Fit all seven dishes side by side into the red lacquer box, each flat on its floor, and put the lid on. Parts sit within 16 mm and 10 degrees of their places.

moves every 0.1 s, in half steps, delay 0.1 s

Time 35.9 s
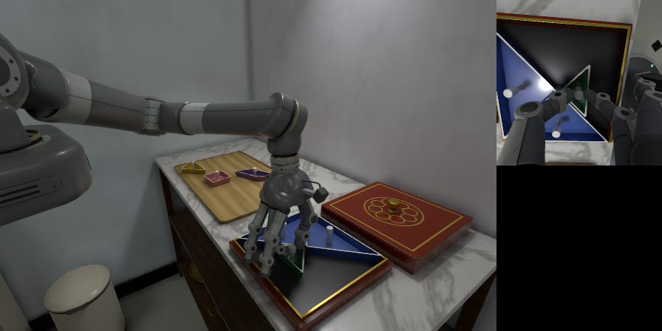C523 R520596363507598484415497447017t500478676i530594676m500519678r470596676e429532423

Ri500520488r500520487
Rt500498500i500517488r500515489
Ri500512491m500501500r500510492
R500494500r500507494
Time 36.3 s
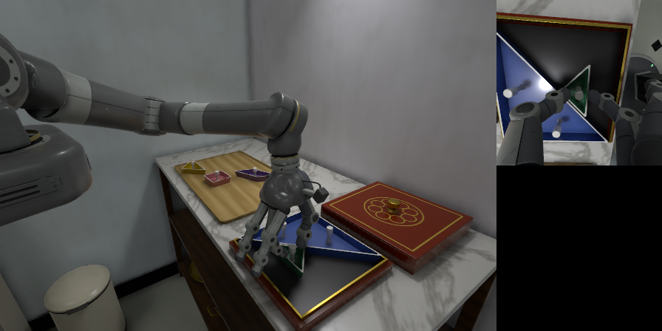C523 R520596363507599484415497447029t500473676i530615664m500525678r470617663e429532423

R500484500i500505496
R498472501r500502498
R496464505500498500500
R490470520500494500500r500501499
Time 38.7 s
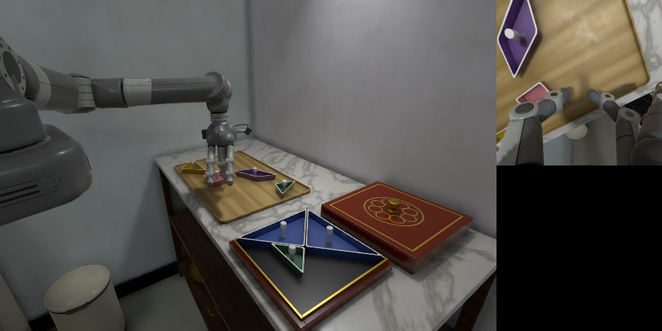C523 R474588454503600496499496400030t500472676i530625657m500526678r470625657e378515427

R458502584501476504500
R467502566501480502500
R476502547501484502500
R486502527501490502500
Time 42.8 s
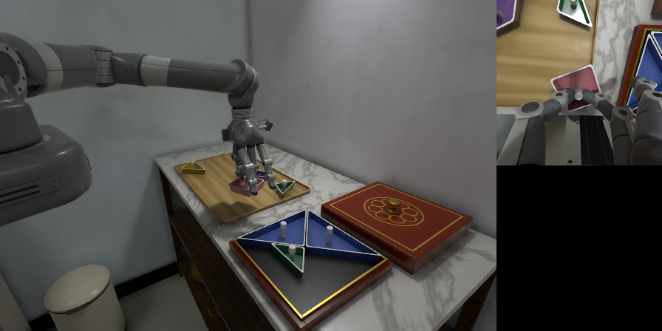C523 R495580423501600498552498415010t500481676i530595676m500515678r470594676e395498432

R554500411498484499500e568484500
R554498411498486499500e569490499
R554498411498486499500e576488494
R556498410500484500500e579484491
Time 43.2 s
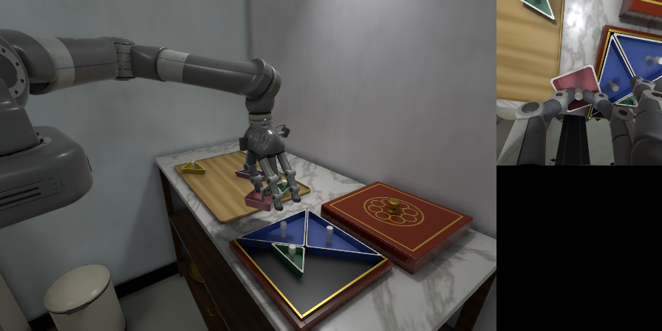C523 R508581403501600498562498422010t500481676i530595677m500515678r470594676e411494432

R554500411500484500500
R554498411499486498500
R554498411499486498500e581490477
R554500411500486500500e585492472
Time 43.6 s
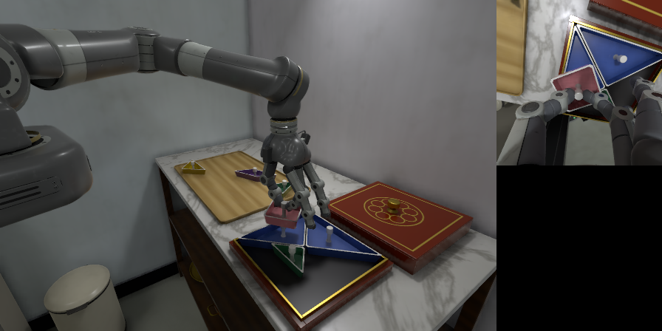C523 R520581383502600498571498430010t500481676i530595677m500515678r470594676e430490428

R554500411500486500500e586494466
R551498415498486499500
R546500426499486498500
R538508440501490498500
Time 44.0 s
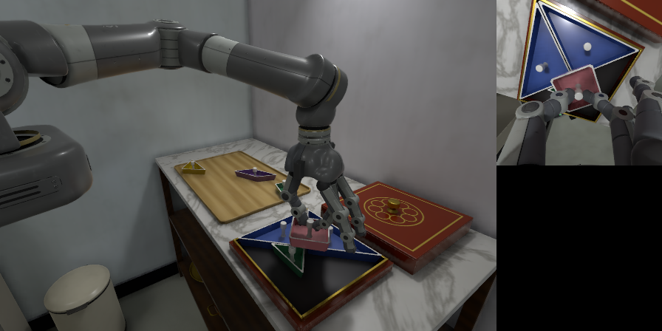C523 R531581363501600498579498438010t500481676i530595677m500515678r470594676e450488420

R524520459500494500500
R513530477498496499500e519526491
R505526491e509528496
R501516498
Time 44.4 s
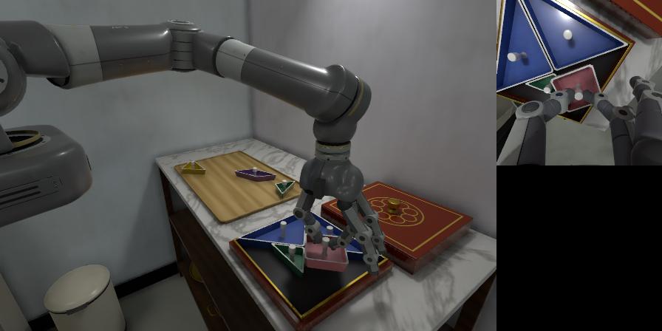C523 R536586355501600498582498442010t500481676i530595677m500515678r470594676e460490415

hold
hold
hold
hold
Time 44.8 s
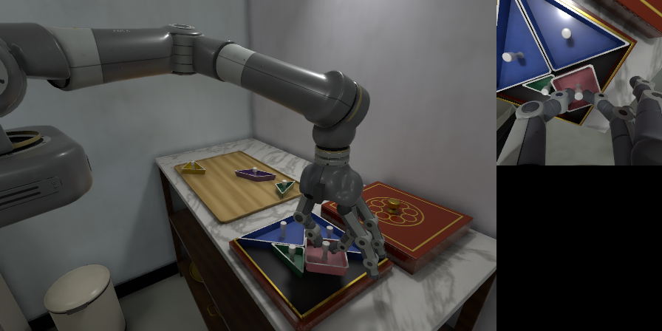C523 R536587355502600498582497442010t500481676i530595677m500515678r470594676e460492415

R502508501501502498500
R502516501501504498500
R499524502
R499526502500502500500
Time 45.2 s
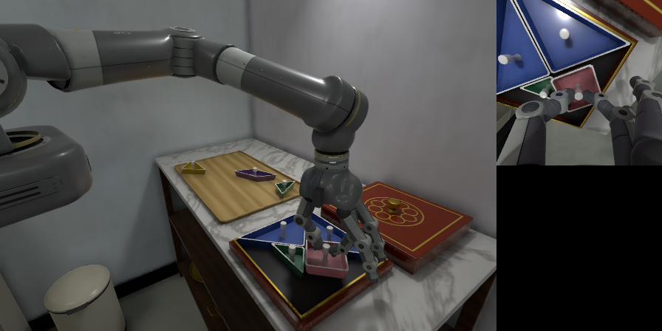C523 R537590355503600498581497441010t500481676i530595677m500515678r470594676e460493415

R500524500
R501520498t500507497m500489496
R500512500t500502499m500496499
R500506500t500499500m500501500
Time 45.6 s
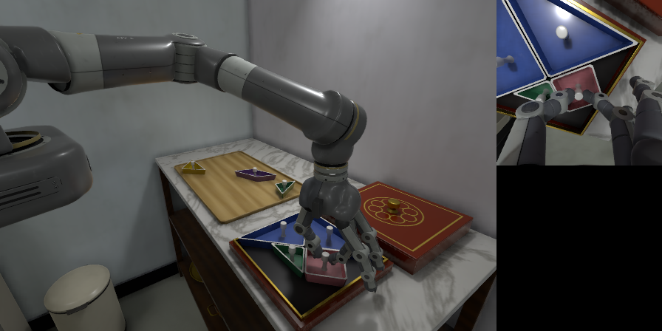C523 R537595355503600498580497440010t500481676i530595677m500515678r470594676e460497415

Rt500498500m500502500
Rt500497500m500503500
Rt500496500m500504500
Rt500491500i500515492m500509500r500514493
Rt500494500i500518490r500520489
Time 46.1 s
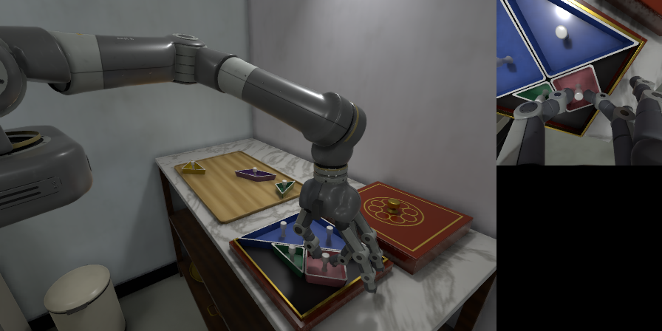C523 R537596355503600498580497440016t500478676i530595677m500518678r470594676e461497415

Ri500518489r500522486
Ri500515490r500516489
R500498500i500513490r500512491
R500492500i500510492r500508494
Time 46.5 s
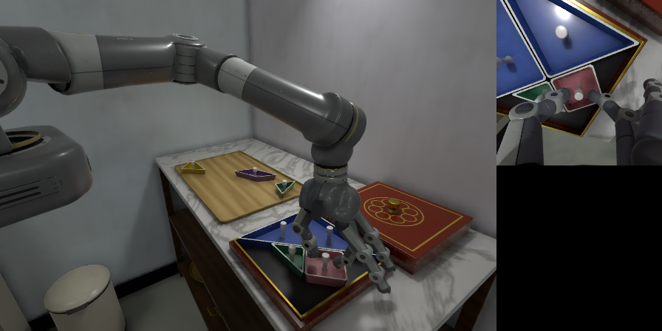C523 R537596355503600498580497440030t500472676i530614665m500526678r470616664e461497415

R499484502e498496501
R499472504r500502498e495488503
R500462508e490476506
R497470524i500501499e485482508
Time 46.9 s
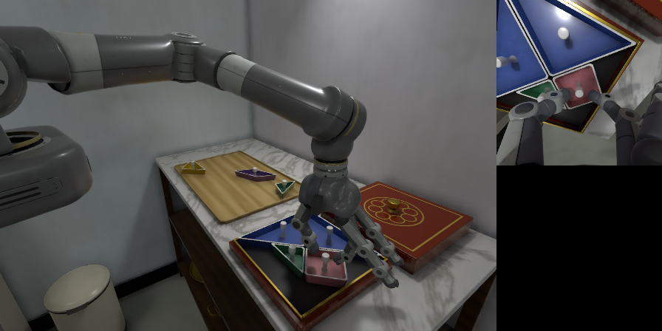C523 R536592356503600498580497440030t500472676i530624658m500526678r470624658e460496415

R494486544500498500500e472494517
R493494569e462500523
R490498587500496500500e453500526
R487500598e449506527
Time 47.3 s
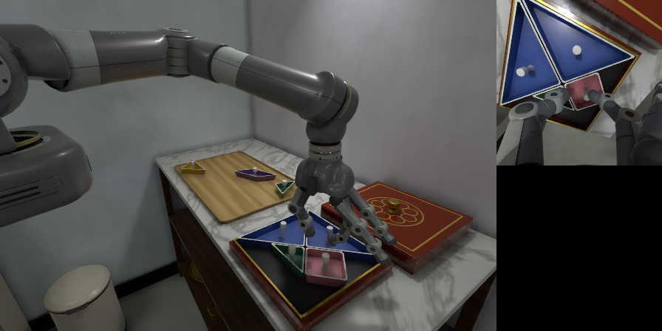C523 R536588365503600498581497441030t500472676i530624657m500526678r470624657e454493419

R487500604500496500500e449510525
R489500607500494500500e452510522
R489500607500494500500e455512519
R489500607502496501500e458506515
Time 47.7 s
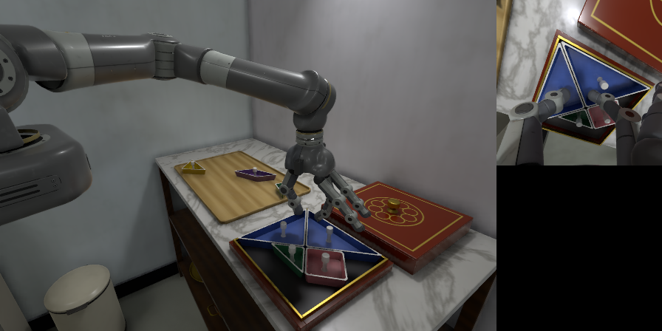C523 R533588388503600498583496444030t500472676i530624657m500526678r470624657e442495425

R487502606502496501500e463506513
R487500606500494500500e466510511
R489500607500494500500e473514509
R489500607502496501500e479512509
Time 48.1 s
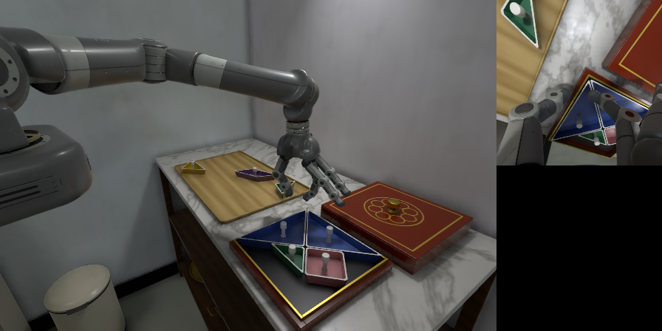C523 R530588412503600498585497447030t500472676i530625657m500526678r470624657e433497428

R489500605502496501500e484510504
R488504603502496501500
R489502597502496501500
R491504576502496501500
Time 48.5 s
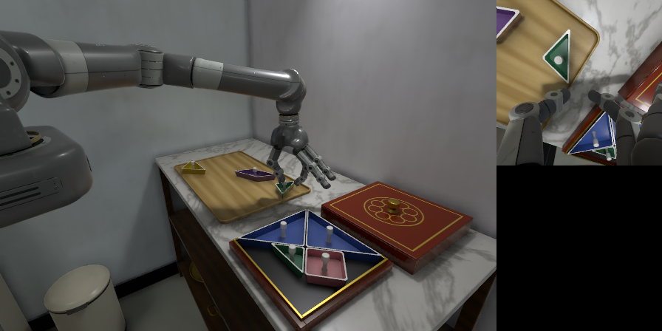C523 R528588436502600498586497450030t500472676i530625657m500526678r470624657e430500429

R493504554e498514499
R495502534
R498500516501498498500
hold
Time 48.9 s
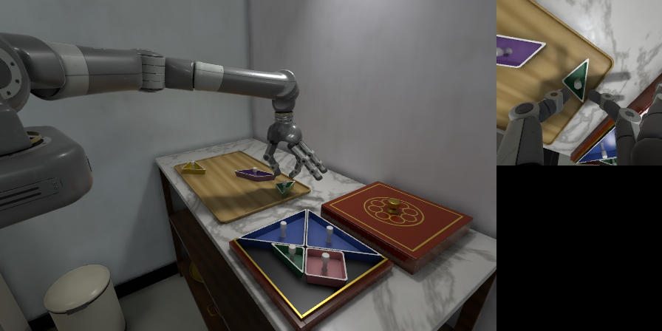C523 R526589449502600498587498451030t500472676i530625657m500526678r470624657e430503429

hold
hold
R500500500
R500502500
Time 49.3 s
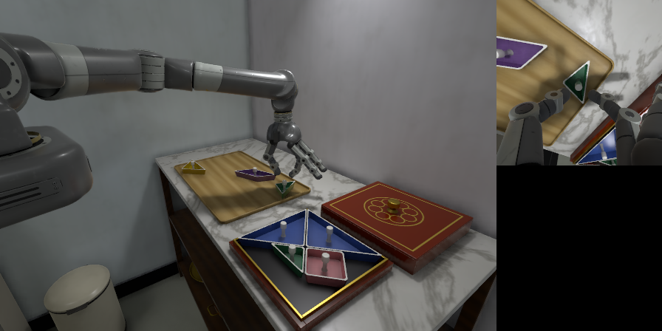C523 R526589450503600498588497452030t500472676i530625657m500526678r470624657e429503429

R500510500
R500518500
R502526501
R502530501
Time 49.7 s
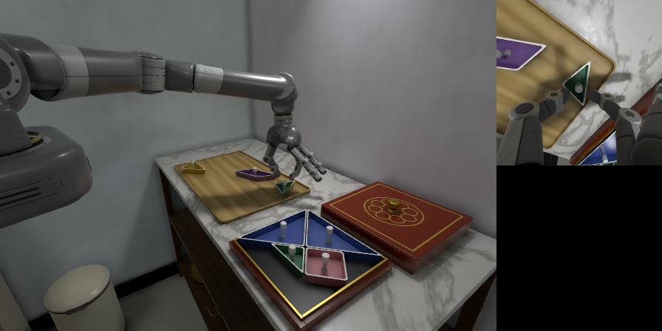C523 R526592450503600498588497452030t500472676i530625657m500526678r470624657e430504429

R500526500502500501500
R498518499t500504500m500495500
R501510498t500505500
R500504500m500495500
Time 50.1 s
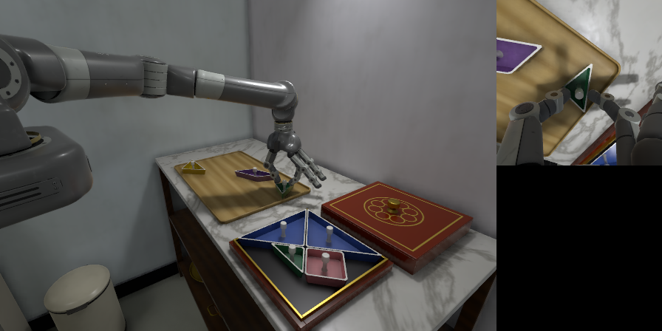C523 R526597450502600499588497452027t500473676i530625657m500524678r470624657e431507428

R500502500t500505500m500494500
Rt500505500m500495500
Rm500494500
Rt500505500m500494500
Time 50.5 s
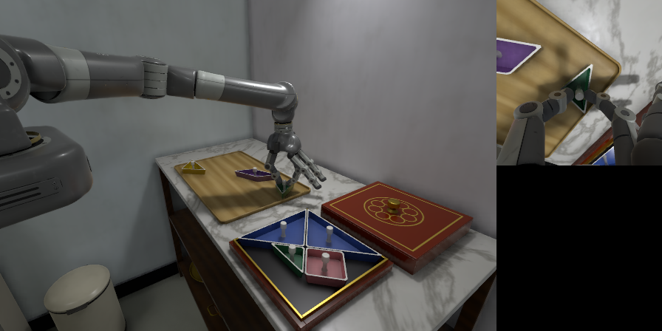C523 R526597450502600499588497452015t500479676i530625657m500518678r470624657e431507428

Rt500505500m500494500
Rt500502499i500499501m500496498
R500498500t500505497i500495504m500490495r500495505
R500494500t500509496i500493506m500485493r500493506
R500484500i500493506r500493506
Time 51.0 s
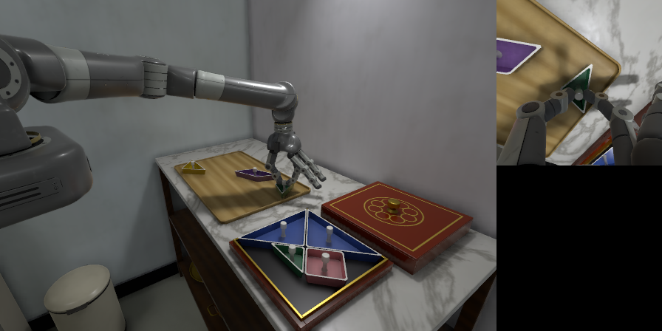C523 R526597450503600499588497452011t500481676i530623658m500515678r470624658e431507428

R501464498i500492506r500492506e499484502
R502446492t500509497i500492506r500492506e495474503
R506440479500504500500i500492506r500492506e501466502
R511444461499506502500i500492505r500492505e502466501
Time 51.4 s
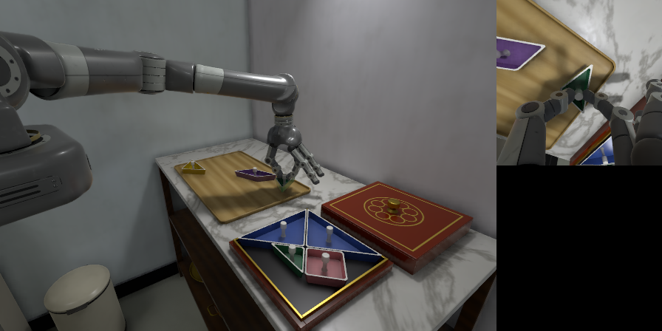C523 R527590449503600499588497452010t500481675i530614666m500515678r470614665e430503429

R519460439499508502500i500492505r500492505
R525482418499512502500r500493504
R529492404500514500500i500493504r500493504
R531496398498514499500e529496492
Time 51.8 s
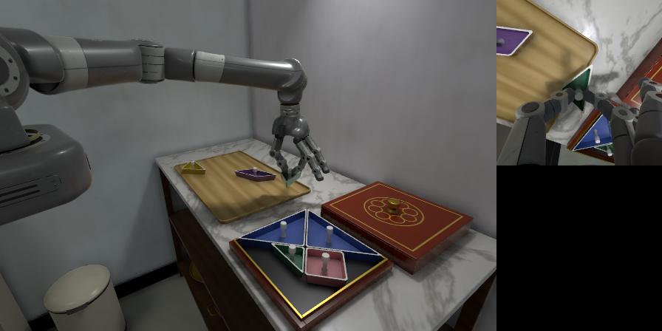C523 R530581436502600499584498446010t500481675i530605671m500515678r470605671e432496428

R531498397498514499500r500495503e534498489
R531500397500514500500i500497501r500496502e539494486
R531498397500514500500e542498485
R531498397498514499500i500498501
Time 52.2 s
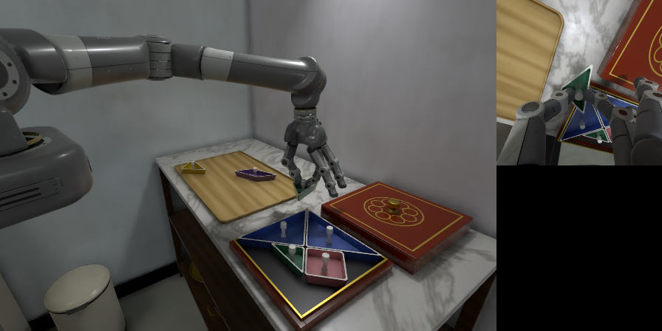C523 R537581413502600499578498437010t500481675i530600675m500515678r470599675e439495426

R531500398498514499500i500496501r500499500
R531500397500516500500
R531498397500516500500i500497501r500498500e554502471
R531500397498514499500e557506468
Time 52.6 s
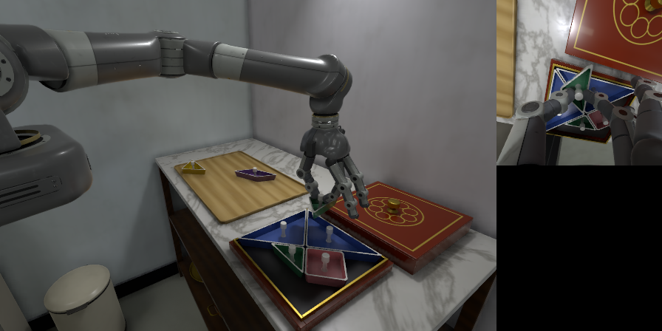C523 R544581390502600499570498429010t500481675i530595676m500515678r470597676e450493421

R531500398498514499500e558502464
R530498400500514500500e556502462
R527502412500512500500e552510463
R522506427498510499500e543506466
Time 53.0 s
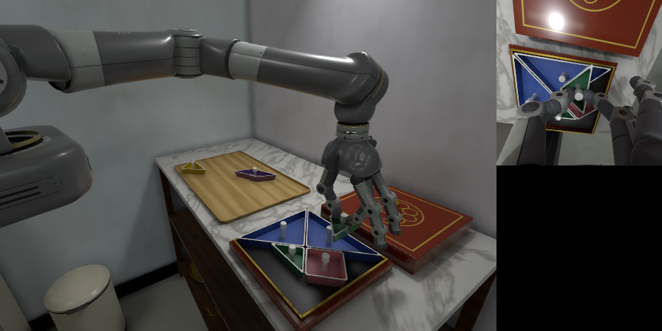C523 R551581367501600498561498421010t500481675i530595676m500515678r470595676e463494413

R514520450498508499500e531514480
R508530471
R505526489
R501518498
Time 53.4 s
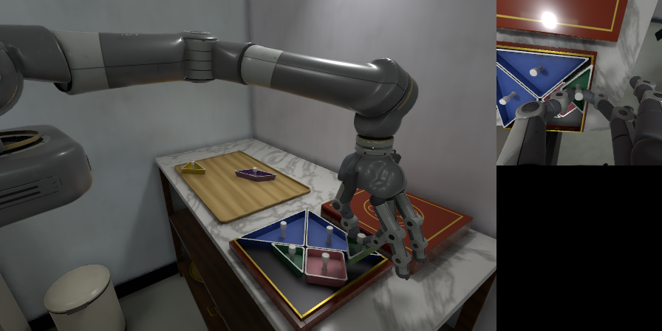C523 R554585355501600498557498418010t500481675i530595676m500515678r470595676e471497407

R499506502
R498502499
hold
hold
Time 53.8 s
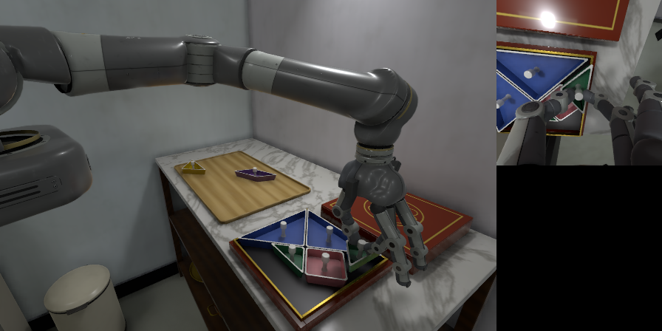C523 R555587355501600498557497418010t500481675i530595676m500515678r470595676e471499406

R499506502
R500516500501498498500
R502524501501496498500
R500528500
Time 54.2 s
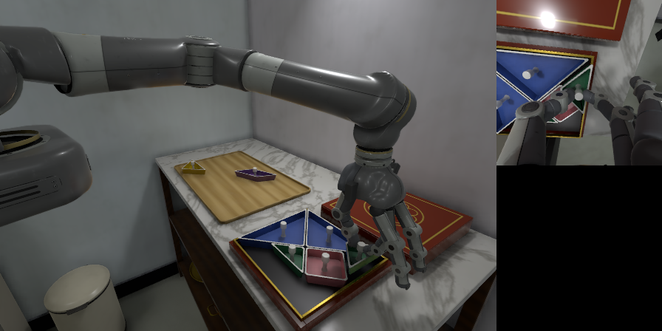C523 R555589355502600498557497418010t500481675i530595676m500515678r470595676e471500406

R500526500
R500520500t500507498m500489496
R500512500t500502499m500496499
R500506500t500499500m500501500
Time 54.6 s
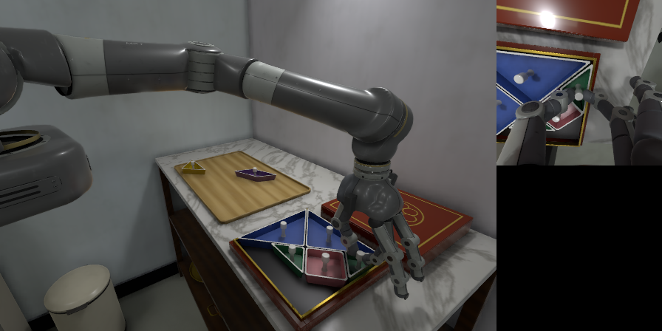C523 R555595355502600498558497419010t500481675i530595676m500515678r470595676e471503406

Rt500498500m500502500e500508500
Rt500497500m500503500
Rt500496500m500504500
Rt500491500i500514493m500509500r500514493
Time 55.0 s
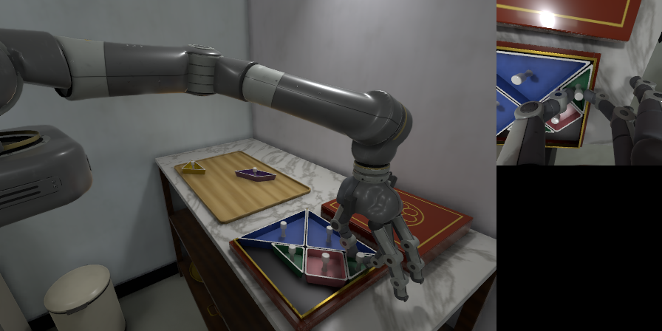C523 R555596355502600498558497419015t500479676i530595676m500517678r470595676e471504406

Rt500494500i500520489r500520489
Ri500522486r500517490
Ri500516489r500515489
R500498500i500512491r500512491
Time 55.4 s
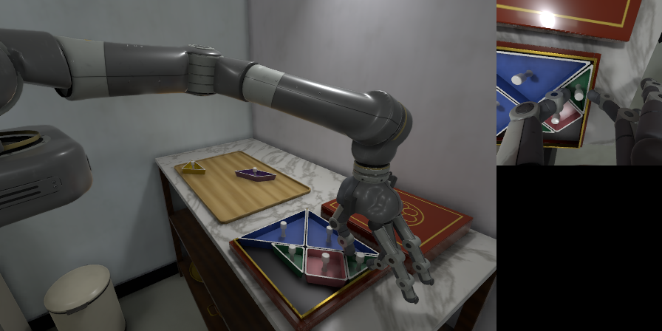C523 R555596355502600498558497419029t500473676i530612667m500525678r470612667e471504406

R500494500
R500486500i500503497r500506496
R497472503i500501499
R496462507i500501499
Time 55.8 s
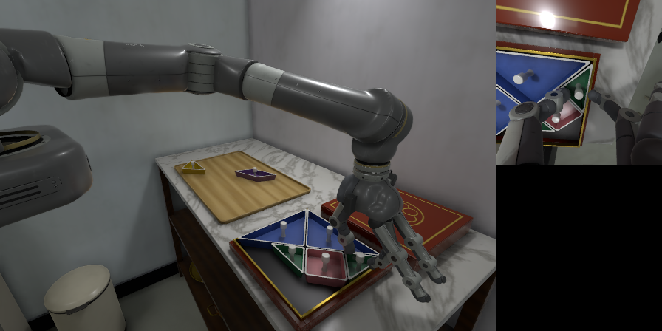C523 R555594355502600498558497419030t500472676i530624658m500526678r470624658e471503406

R490468522i500504496
R483482539i500504496r500501499e473494523
R475492559e459504534
R466498576e447502539
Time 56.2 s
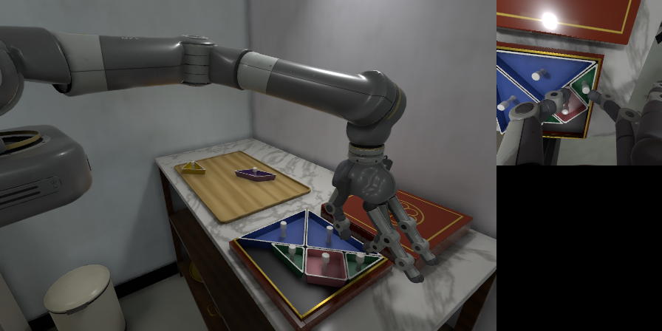C523 R552588360503600498558497419030t500472676i530622659m500526678r470623658e467499410

R461500589i500504496r500502498e441500542
R460502593500498500500e437502540
R459500594e433504537
R458500596e439502533
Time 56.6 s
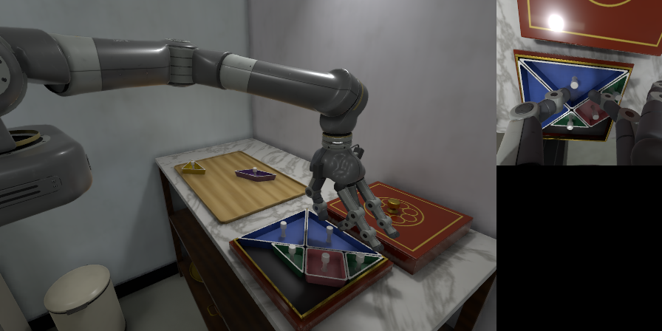C523 R544588379503600498559497419030t500472676i530622659m500526678r470623659e454499419

R459500594e442502527
R459500594e439506524
R459500594e447506520
R459500594e450506517
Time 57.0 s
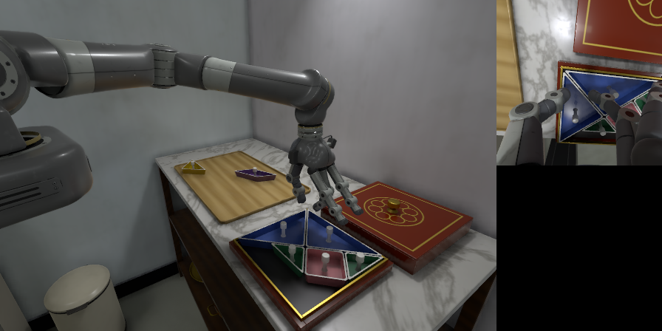C523 R535588400503600498559497419030t500472676i530622659m500526678r470623659e439500426

R459500594e450506515
R461498595e453508512
R459500594501498502500e458508509
R459502594e459508507
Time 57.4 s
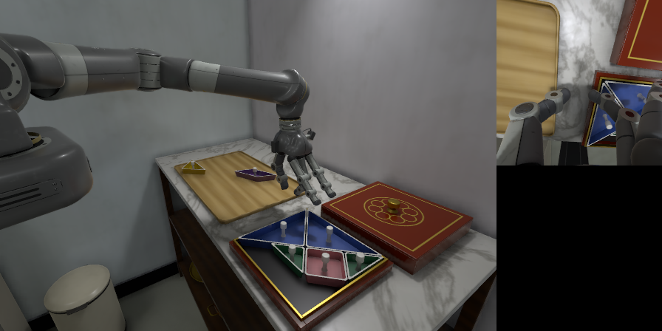C523 R526587422503600498559497419030t500472676i530622659m500526678r470623659e427502430

R459502594
R460498597
R459500594
R459502594e477514502
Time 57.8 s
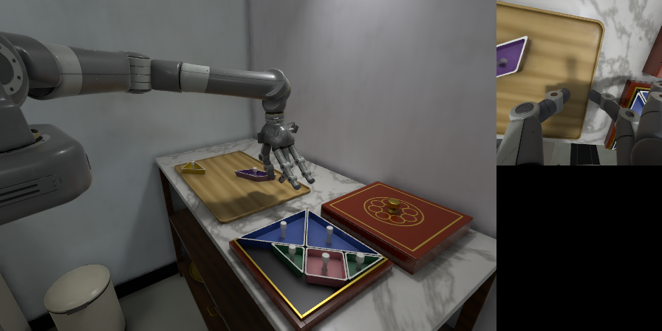C523 R517588443502600498559497420030t500472676i530622659m500526678r470623659e419504431

R459502594e483520501
R459504594
R461502589
R465500581
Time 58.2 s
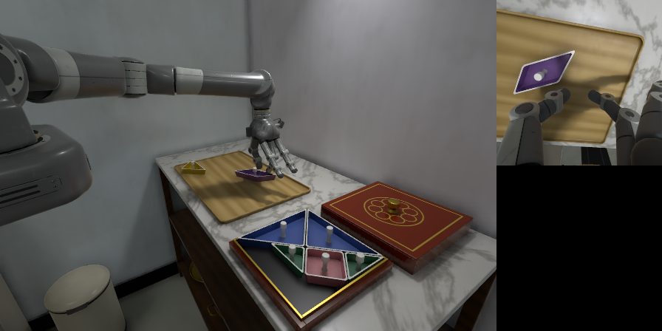C523 R508588464502600497560497420030t500472676i530622659m500526678r470623659e415507431

R471502567502498501500
R480502548e506508500
R488502528e501512498
R495500511e502502501
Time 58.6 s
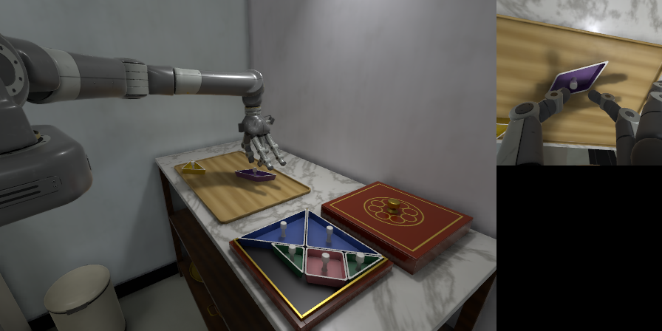C523 R501588480502600498560497420030t500472676i530622659m500526678r470623659e416508431

R499500504e500498500
hold
R500500500500500500500
hold
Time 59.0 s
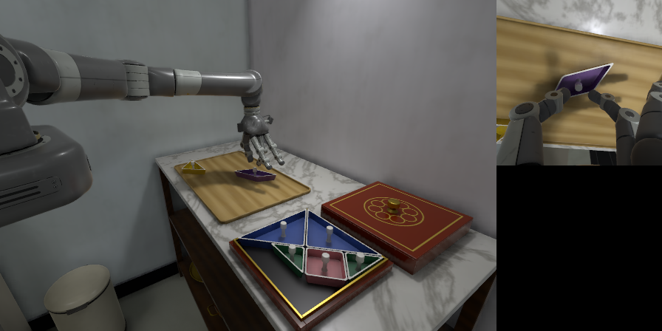C523 R501589481502600498560498420030t500472676i530622659m500526678r470623659e416508431

hold
R501510498
R500520500
R500528500
